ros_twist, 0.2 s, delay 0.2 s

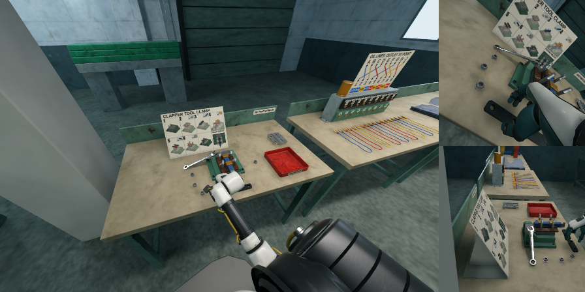R 429 -290 894, 0 0 -100, 96 -27 0, 42, tips 15 19 124, 24 75 125, 6 75 125, -10 40 66, -22 39 59. Base. Camera 62 -49 1568, 65 -41 -65, -53 -85 0

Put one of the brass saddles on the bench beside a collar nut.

twist: {linear: {x: 0.000, y: 0.000, z: 0.000}, angular: {x: 0.00, y: 0.00, z: 0.00}}
gripper: {position: 0.042}
thumb: {thumb_x: 0.000, thumb_y: 0.000, thumb_z: 0.000}
index: {index_x: 0.000, index_y: 0.000, index_z: 0.000}
middle: {middle_x: 0.000, middle_y: 0.000, middle_z: 0.000}
ring: {ring_x: 0.000, ring_y: 0.000, ring_z: 0.000}
little: {little_x: 0.000, little_y: 0.000, little_z: 0.000}
cmd_vel: {linear: {x: 0.000, y: 0.000}, angular: {z: 0.00}}
